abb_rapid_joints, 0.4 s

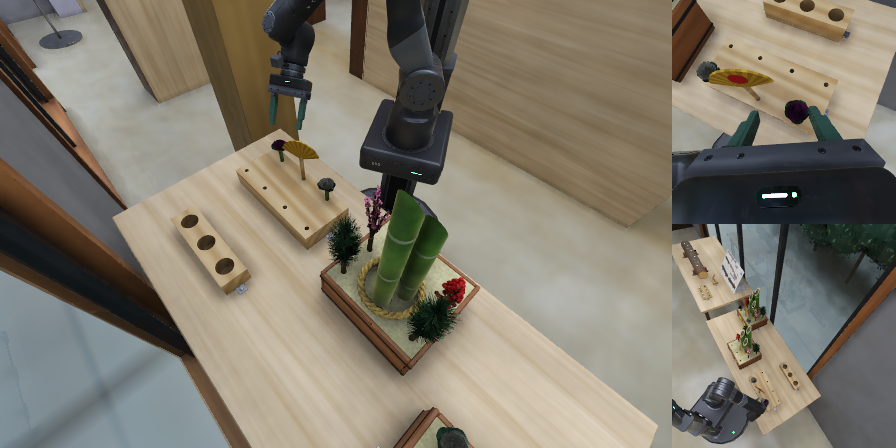R joints 78 28 107 50 50 66, 226 -341 194, 60 1 -80, 1 -100 0, 72. Torso joints 452. Camera 880 37 736, -55 -19 -82, -33 95 0
MoveAbsJ [77.6,27.5,107.0,50.3,49.6,66.4], vmax, fine, tool0;
g_MoveTo 71.7;
Set_torso [452.1];

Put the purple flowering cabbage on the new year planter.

MoveAbsJ [79.7,31.2,105.9,50.7,46.3,66.1], vmax, fine, tool0;
